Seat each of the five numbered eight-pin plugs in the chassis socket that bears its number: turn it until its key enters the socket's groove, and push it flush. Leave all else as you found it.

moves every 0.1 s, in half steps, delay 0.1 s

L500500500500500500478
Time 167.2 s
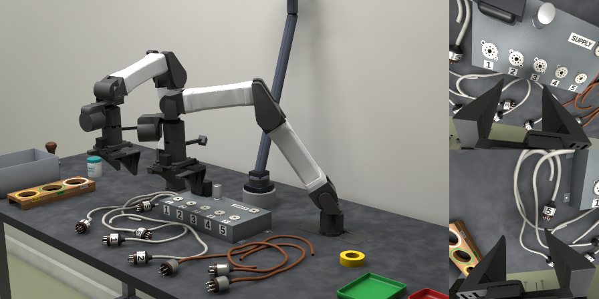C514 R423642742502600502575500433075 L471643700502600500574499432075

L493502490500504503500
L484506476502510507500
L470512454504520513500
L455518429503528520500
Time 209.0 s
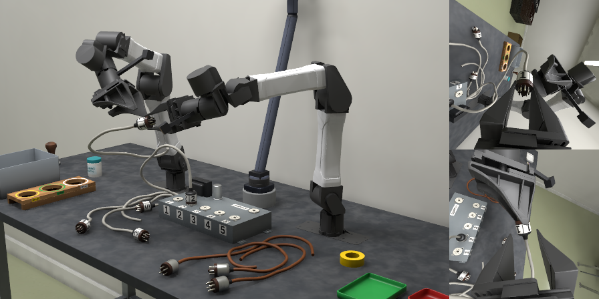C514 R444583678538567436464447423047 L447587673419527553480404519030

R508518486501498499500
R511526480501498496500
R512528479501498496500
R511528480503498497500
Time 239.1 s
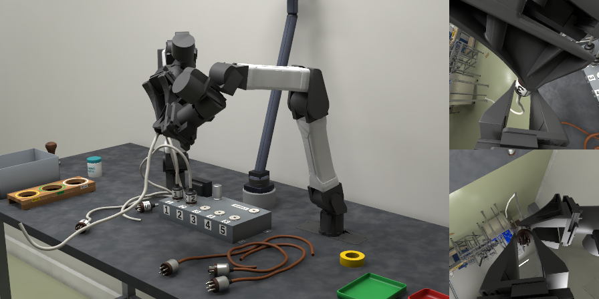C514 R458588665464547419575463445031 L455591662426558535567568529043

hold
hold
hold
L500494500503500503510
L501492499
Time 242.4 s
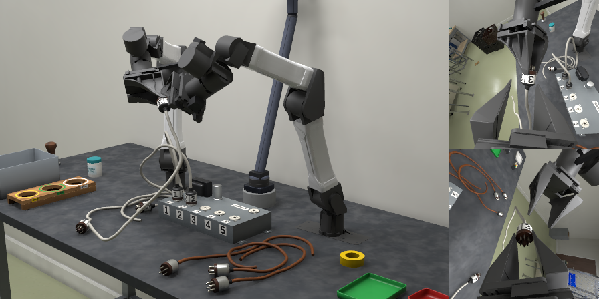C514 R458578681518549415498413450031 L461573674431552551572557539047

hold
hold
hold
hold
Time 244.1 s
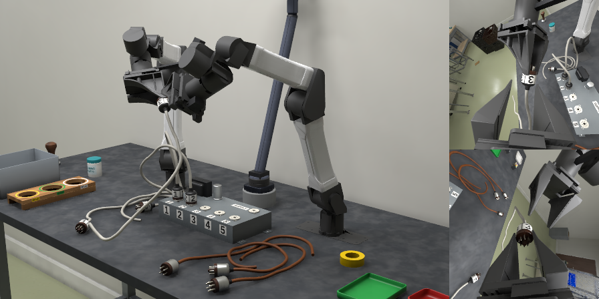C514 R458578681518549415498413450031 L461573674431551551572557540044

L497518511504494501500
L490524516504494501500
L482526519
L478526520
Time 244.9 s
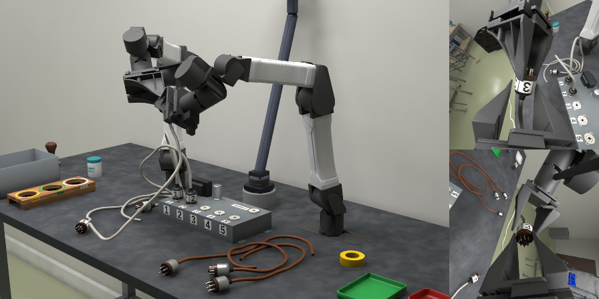C514 R458578681518549415498413450031 L456581680428549549569557544031

L497500503501500501500
R499484501489496497500 L500498503506504506500
R499486501483490495500 L500496503513510510500
R499486501474484489500 L503494506521518515500
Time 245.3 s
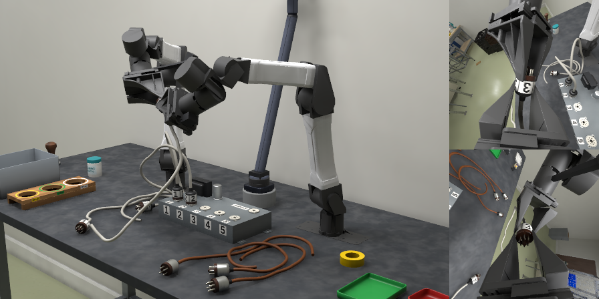C514 R458578681520547414498413451031 L456581679428547551569557545032

R497486500469480486500 L503492506527524521500
R496490501467478485500 L503492506530526524500
R496490504470478485500 L504492504530526524500
R499488507476482488500 L507492504524522521500
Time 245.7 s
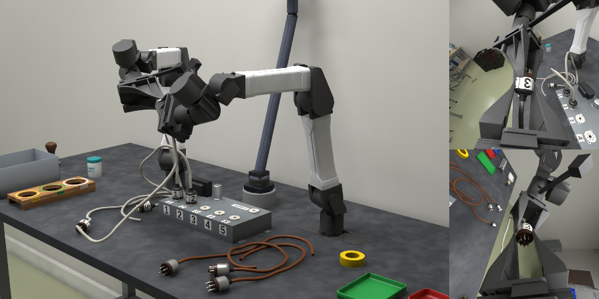C514 R457579681535530411494406466031 L455581680431527567568557546031

R500486508480486492500 L511490505519518515468
hold
R502484507490496499500 L510494504
hold
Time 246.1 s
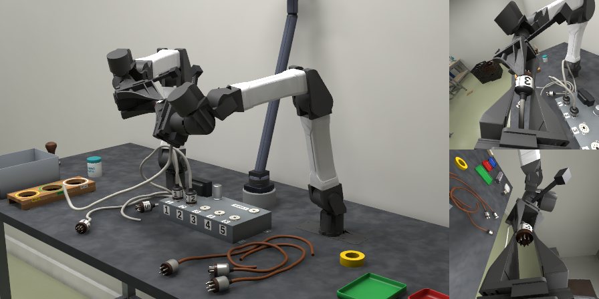C514 R457579682542522412491404472031 L455581680435517574567557547030

L510490501503508506500
hold
hold
hold
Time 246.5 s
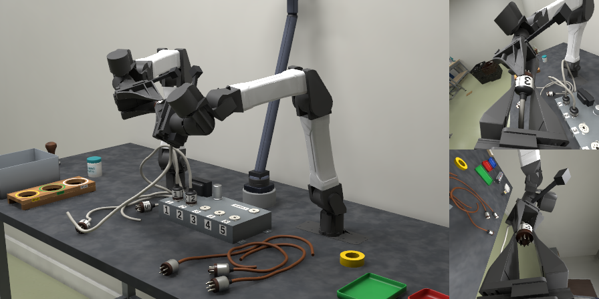C514 R457580682542522412491404472031 L455581680435517574568557546030

hold
hold
hold
hold
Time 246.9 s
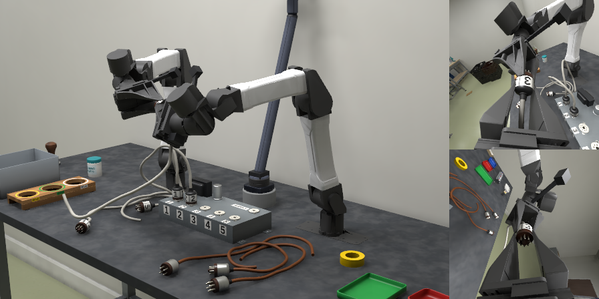C514 R457580682542522412491404472031 L455581680435517574568557546030

hold
hold
R502480507492498500510
R502480507492498500508
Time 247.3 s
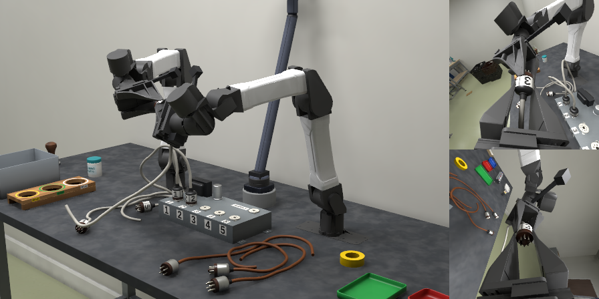C514 R457580682542522412491404472031 L455581680435517574568557546030

hold
hold
hold
L506492500
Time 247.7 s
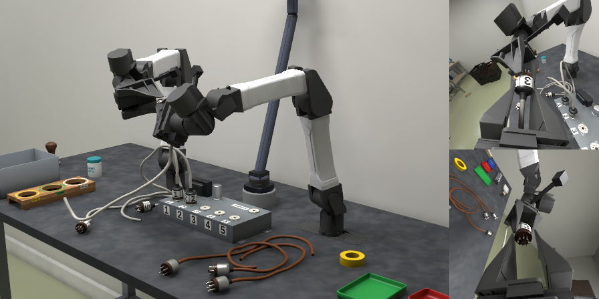C514 R457579682542520412491404474039 L456581680436516575568557546030

hold
L507496496
R499488507 L507498490500502503500
R497490509496498501500 L508504483499500501500
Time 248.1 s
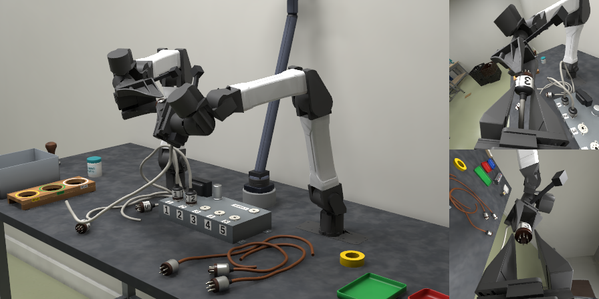C514 R457579682542520412491404474039 L456581680436515575568557546030

R497494511499498501500 L508508480494498500500
R492498520501500501500 L498524487476492499500
R488502527504500501500 L486540503452488498500
R482504530506502500500 L481550520431488497500
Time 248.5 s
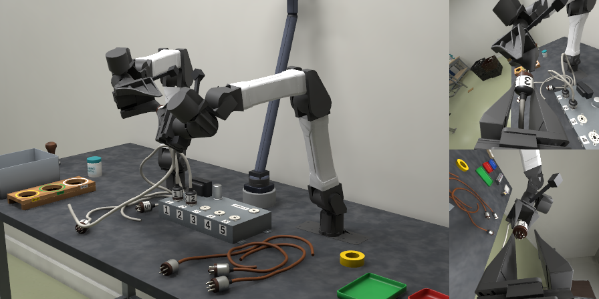C514 R456579685542521412492404473039 L456586678434525571568560542030

R475506529507504498500 L479554536415492496500
R468502525507508498500 L488550536411498494500
R464500520508510500500 L502540524409504493500
R462496519508512497500 L517528508409508493500
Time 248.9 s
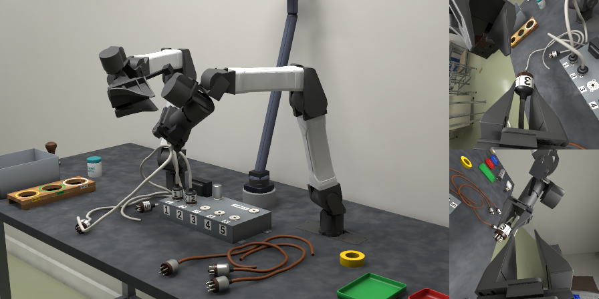C514 R450580690539526412490406468039 L454599683435563543572569508030

R461492518507514498500 L528520500408514492500
R461492518507514498500 L541516489411516486500
R462492516506514497500 L549512486412518482500
R464492518507514496500 L554522488416520477500
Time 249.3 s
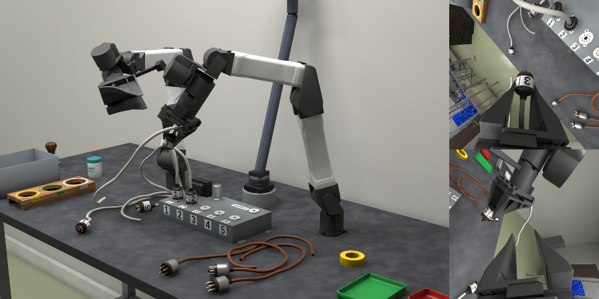C514 R442579693531530410485408464039 L461605683446584502577551461030

R465494519507514496500 L555538498426520473500
R464492520508516497500 L547564518447514471500
R462494522508516497500 L537586539471506475500
R464492523507516496500 L536600549488498478500
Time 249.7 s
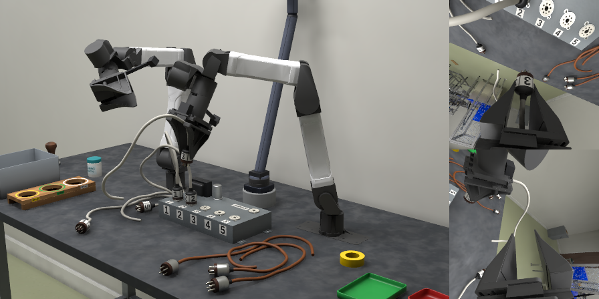C514 R435579697523535409479411461039 L471617684462587469577511437030

R464494523507514496500 L538602550495494482500
R469494523507514496500 L532592548498494487500
R473494522506512497500 L526578545498496493500
R482496516504508499500 L516552535
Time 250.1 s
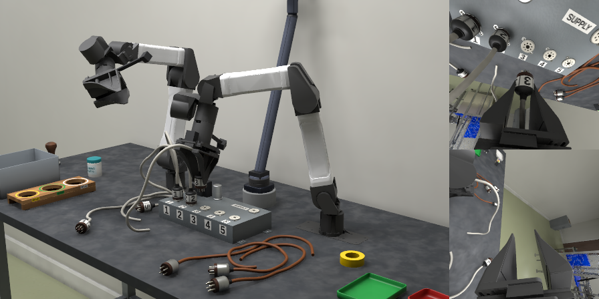C514 R429578701515538409472413459039 L479636695475591466579499439030

R487496510501506499500 L507534524
R493498504 L502516513
R497498503500502500500
hold
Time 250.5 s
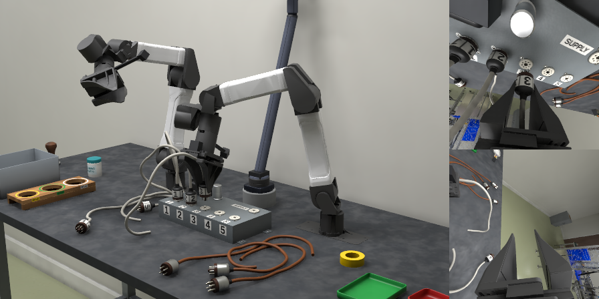C514 R426577703512539409470414459039 L481643699476591466579498439030

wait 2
L497504500
L496508501497502503500
L496514501
L497516503497502503500
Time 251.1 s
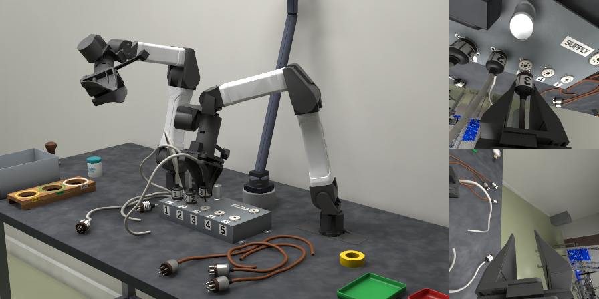C514 R427577703512540409470414459039 L481644699475591466579498439030

L497514503497502503500
L499510501
L497504500
hold
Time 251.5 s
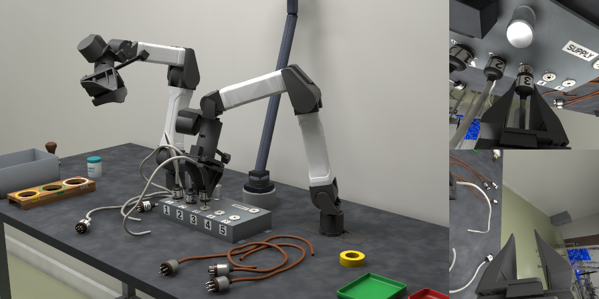C514 R427577703512540409470414459039 L481646700474590465578498438030

hold
L496502499
L496504499
L496504501
L497506500499500501500
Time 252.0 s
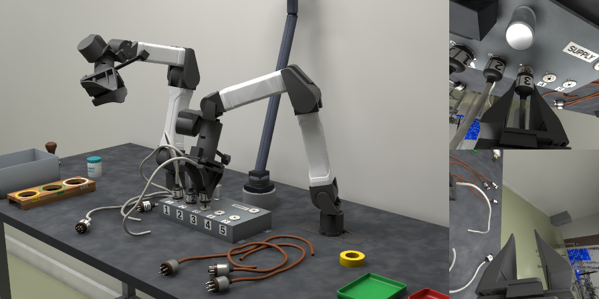C514 R427577703512540409470414459039 L481647700474590465578498438030

L503514497497496497500
L510522498498492493500
L514530497500498489500
L517536497498506484500
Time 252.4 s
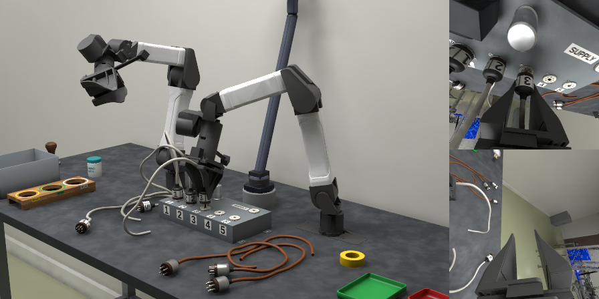C514 R427577703512540409470414459039 L481648700475590464580499440030

L521540501500512483500
L523542500500510483500
L523542500500504483500
L524544498500496483500
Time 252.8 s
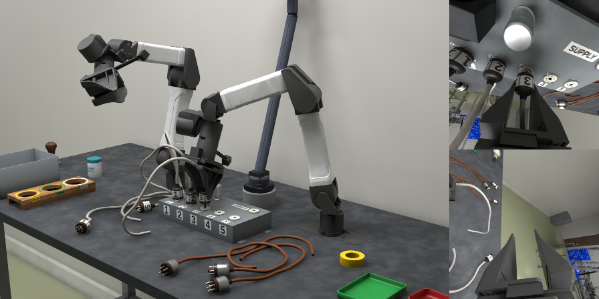C514 R427577703512540409470414459039 L481648700473590466577498436030

L523542500500494483500
hold
hold
hold
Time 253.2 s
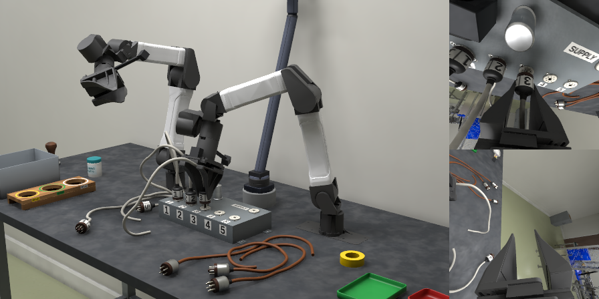C514 R427577703512540409470414459039 L481648700474590465578498437030

L520538502498494484500
L516534504498488487500
L513532501500484489500
L510532498500488489500
L511534497500504489500
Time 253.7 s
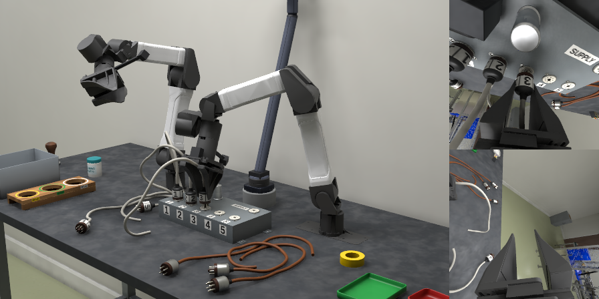C514 R427577703512540409470414459039 L481648700476590463582498443030

L514534497500518489500
L518534495500524489500
L521534495500524486500
L524532498498512484500
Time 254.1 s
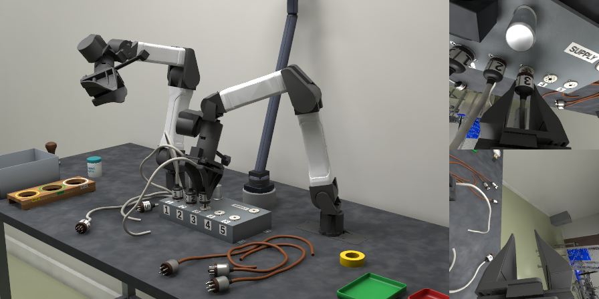C514 R427577703512540409470414459039 L480648699472590466576499435030

L524534501498498484500
L525538500500490483500
L525542497498488482500
L525542500498492482500
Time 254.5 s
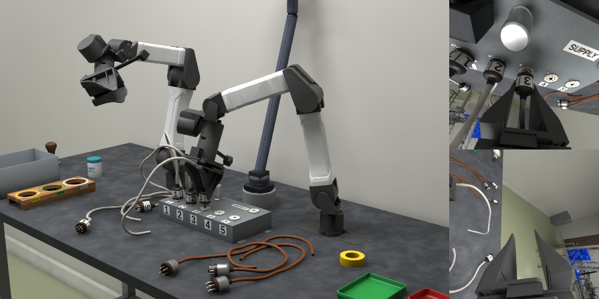C514 R427577703512540409470414459039 L481648700472590466576499435030

hold
hold
L510516498498500490500
L499492499497498497500
